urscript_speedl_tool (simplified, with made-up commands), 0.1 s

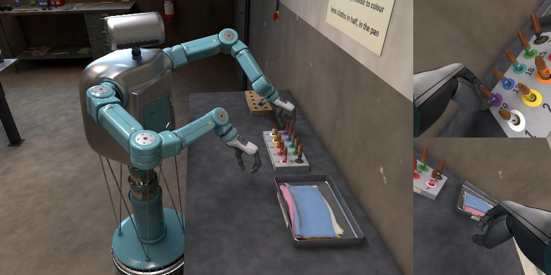R 133 724 959, 7 100 -3, 92 -7 -39, 20, tips 15 29 124, 21 64 125, 4 64 125. L 360 765 1346, 13 99 -3, -96 14 25, 15, tips 15 -26 125, 15 -69 126, 7 -44 74. Base. Camera 846, -1 52 85, 100 3 0

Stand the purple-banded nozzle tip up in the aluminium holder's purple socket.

right: speedl(in_tool([0.000, 0.000, 0.000, 0.00, 0.00, 0.00]), a=5)
right: rq_move(201)
right: set_thumb([0.000, 0.000, 0.000])
right: set_index([0.000, 0.000, 0.000])
right: set_middle([0.000, 0.000, 0.000])
left: speedl(in_tool([0.000, -0.011, -0.079, 0.00, 0.00, 0.00]), a=5)
left: rq_move(215)
left: set_thumb([0.000, 0.000, 0.000])
left: set_index([0.000, 0.000, 0.000])
left: set_middle([0.000, 0.000, 0.000])
set_base([0.000, 0.000, 0.00])
